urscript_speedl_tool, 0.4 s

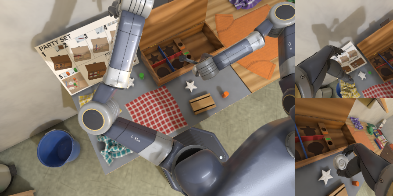R 248 819 428, 1 100 0, 43 0 90, 56, tips 15 11 124, 24 82 125, 6 82 125, -10 42 56, -22 42 51. L -68 528 448, 0 100 0, 47 0 -88, 96, tips 15 12 123, 21 -106 124, 4 -106 125, -13 -107 122, -28 -104 102. Base. Camera 946, -1 95 32, 100 1 0

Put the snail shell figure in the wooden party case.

speedl(in_tool([0.176, -0.055, -0.001, 0.00, 0.00, -0.11]), a=5) # right
rq_move(145) # right
set_thumb([0.000, 0.000, 0.000]) # right
set_index([0.000, 0.000, 0.000]) # right
set_middle([0.000, 0.000, 0.000]) # right
set_ring([0.000, 0.000, 0.000]) # right
set_little([0.000, 0.000, 0.000]) # right
speedl(in_tool([-0.001, 0.000, 0.000, 0.00, 0.00, 0.00]), a=5) # left
rq_move(0) # left
set_thumb([0.000, 0.000, 0.000]) # left
set_index([0.000, 0.000, 0.000]) # left
set_middle([0.000, 0.000, 0.000]) # left
set_ring([0.000, 0.000, 0.000]) # left
set_little([0.000, 0.000, 0.000]) # left
set_base([0.000, 0.000, 0.000])
